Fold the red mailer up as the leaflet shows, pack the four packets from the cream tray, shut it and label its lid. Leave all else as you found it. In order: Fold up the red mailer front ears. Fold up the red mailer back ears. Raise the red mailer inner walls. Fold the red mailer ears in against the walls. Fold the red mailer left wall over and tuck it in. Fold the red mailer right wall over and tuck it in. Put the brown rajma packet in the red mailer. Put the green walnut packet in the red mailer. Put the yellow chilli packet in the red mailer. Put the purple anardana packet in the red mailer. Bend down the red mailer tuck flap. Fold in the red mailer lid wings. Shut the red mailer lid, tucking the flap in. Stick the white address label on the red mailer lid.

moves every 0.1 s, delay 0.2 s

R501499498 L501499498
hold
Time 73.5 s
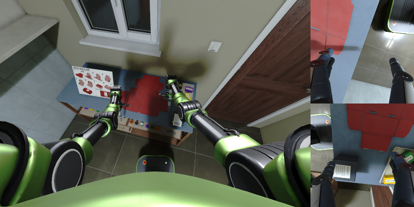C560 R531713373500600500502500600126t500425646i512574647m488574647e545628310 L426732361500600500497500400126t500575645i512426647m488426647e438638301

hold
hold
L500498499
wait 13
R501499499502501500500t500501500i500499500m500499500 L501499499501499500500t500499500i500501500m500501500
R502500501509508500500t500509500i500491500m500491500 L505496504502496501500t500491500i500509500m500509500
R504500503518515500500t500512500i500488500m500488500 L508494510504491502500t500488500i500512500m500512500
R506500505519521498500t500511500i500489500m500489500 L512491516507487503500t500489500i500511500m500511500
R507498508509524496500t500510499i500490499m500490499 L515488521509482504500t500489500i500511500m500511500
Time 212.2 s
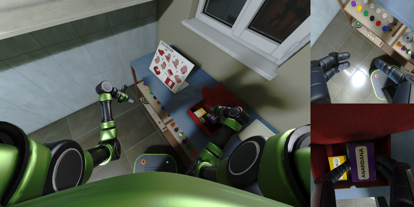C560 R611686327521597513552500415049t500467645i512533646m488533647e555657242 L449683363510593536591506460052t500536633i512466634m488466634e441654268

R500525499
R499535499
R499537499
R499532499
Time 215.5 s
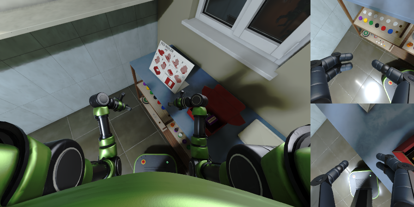C560 R540681348491594534599511494065t500458645i512541646m488541647e556657245 L446674350502582558585529457039t500529630i512473630m488473630e445657248

hold
hold
R500499500500500500500
hold
B501501495
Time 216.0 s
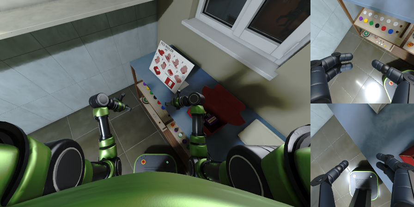C560 R534681349487593534599513502065t500458645i512541646m488541647e556657248 L445673350502581559585530457039t500529630i512473630m488473630e445657247

B502502487
B504504476
B506506467
B508507458
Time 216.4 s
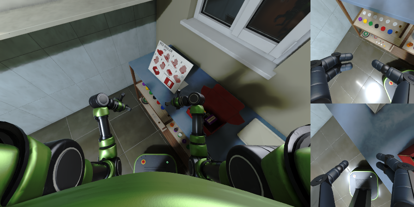C560 R534681349487593534599513502065t500458645i512541646m488541647e556657248 L445673350502581559585530457039t500529630i512473630m488473630e445657247

B510508450
B511510442
B512511435
B513511430
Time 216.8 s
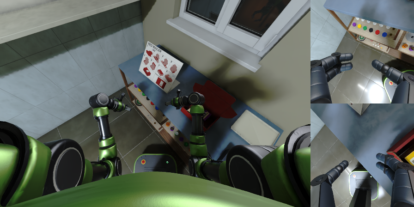C560 R534681350487593534599513502065t500458645i512541646m488541647e556657248 L445673350502581559585529457039t500529630i512473630m488473630e445657247

B514512426
B514513423
B515513420
B515513419
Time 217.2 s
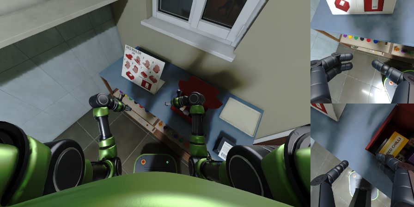C560 R534681349487593534599513502065t500458645i512541646m488541647e556657248 L445673350502581559585530457039t500529630i512473630m488473630e445657247

B515513420
B515513422
B515512425
B513511429
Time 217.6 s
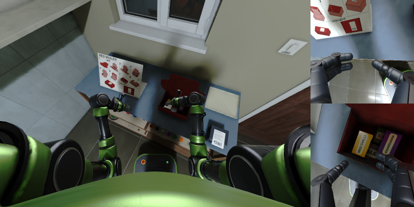C560 R534681349487593534599513502065t500458645i512541646m488541647e556657248 L445673350502581559585529457039t500529630i512473630m488473630e445657247

B512511434
B511510441
R500499498 B510508448
B508507456
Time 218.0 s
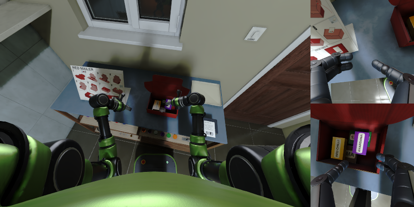C560 R534681349487593534599513502065t500458645i512541646m488541647e556657248 L445673349502581558585529457039t500529630i512473630m488473630e445657247

B506506465
B505505474
B503503484
hold
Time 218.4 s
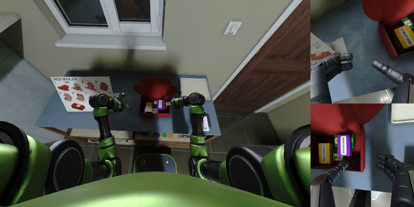C560 R534681349487593534599513502065t500458645i512541646m488541647e556657247 L445673349502581558585530457039t500529630i512473630m488473630e445657246

hold
hold
hold
hold
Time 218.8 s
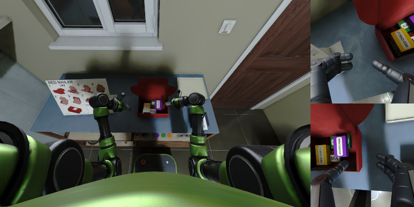C560 R534681349487593534599513502065t500458645i512541646m488541647e556657248 L445673349502581559585530457039t500529630i512473630m488473630e446657247

hold
R500497499 L500497499
R500490499e500491500 L500490499e500491500
R500481499e500482500 L500481499e500482500
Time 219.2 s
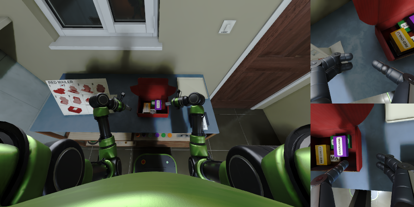C560 R534681349487593534599513502065t500458645i512541646m488541647e556657248 L445673350502581559585530457039t500529630i512473630m488473630e445657247

R500472499e500474501 L500472499e500474501
R500468499e500471501 L500468499e500472502
R500469499e500471501 L500469499e500471501
R500474499e500471500 L500474499e500471499
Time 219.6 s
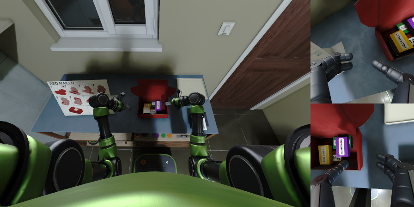C560 R534680349487593534599513502065t500458645i512541646m488541647e556657248 L445673350502581559585530457039t500529630i512473630m488473630e445657247

R500483499 L500483499
hold
hold
hold
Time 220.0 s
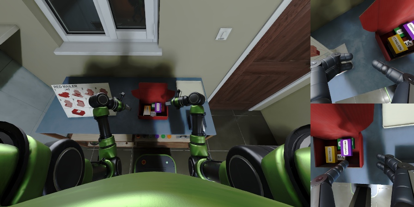C560 R534680349487593534599513502065t500458645i512541646m488541647e556657248 L445673350502581559585530457039t500529630i512473630m488473630e445657247

hold
hold
R498504499t500508500i500492500m500492500 L516493505502507506500
R496510500t500512500i500488500m500488500 L533487511505514513500
R493518501500500501500t500512500i500488500m500488500 L553480518509520519500
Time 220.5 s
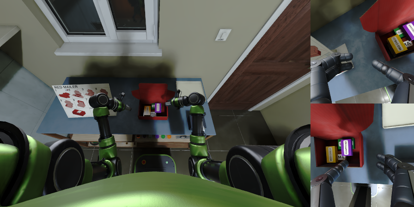C560 R534681349487593534599513502065t500458645i512541646m488541647e556657248 L445673350502581559585530457039t500529630i512473630m488473630e445657247

R491523501t500502500i500498500m500498500 L564475523513524523500
R489527501500499502500t500508499i500493499m500493499 L572472525516527525500
R488530501t500502500i500498500m500498500 L574471526518529526500
R489531501500500502500t500509499i500493499m500492499 L575471526518529527500
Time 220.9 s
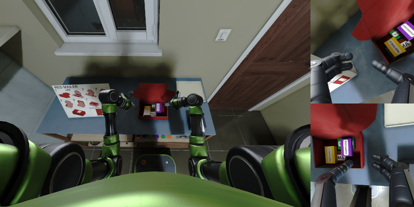C560 R532685350487593534599514502043t500470645i512530647m488530647e556657247 L458668355499576565570547446039t500529630i512473630m488473630e446657251

R491530501t500500501i500499501m500499501 L574472527518529527500
R494528500t500505499i500496499m500496499 L569474531515528527500
R496526500501500501500t500497501i500501501m500502501 L561479536511525525500
R498523499m500502500 L543488541504518519500
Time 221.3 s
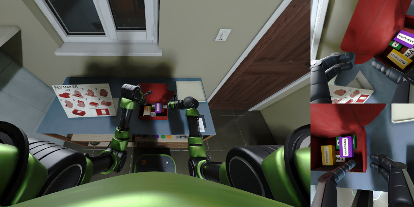C560 R529695350485593534599515502032t500475645i512525646m488525646e556657246 L482659363501562578534574441039t500529630i512473630m488473630e451656260

R499520499 L525498543498510512500
R500513499i500501500m500501500 L510501532
L503501518
L500500506499500501500
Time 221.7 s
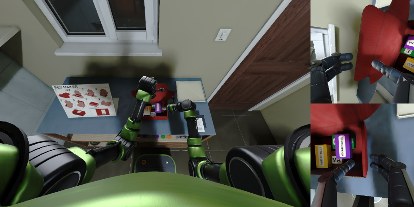C560 R528702351484593534599516502035t500473645i512526647m488526647e556657245 L497655374505556583504582444039t500529630i512473630m488473630e460652273

hold
hold
hold
R500505500t500504500i500496500m500496500 L500505501498500501500t500495499i500504500m500504500
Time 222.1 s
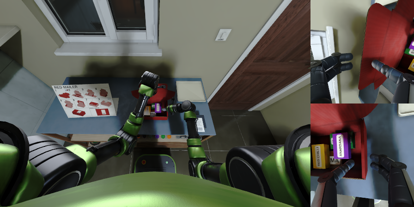C560 R528705350484592535599516502037t500473646i512526647m488527647e556657245 L499655380505559581500581441039t500529630i512473630m488473630e462650278

R499511500t500512500i500488500m500488500 L500511502496500502500i500505500m500505500
R499515499t500512500i500488500m500488500 L499516503495500502500t500495500
R499516499 L499517502496500502500t500495500i500505500m500505500
R500512499t500507497i500495498m500495498 L499513499502500501500t500495500i500505500m500505500
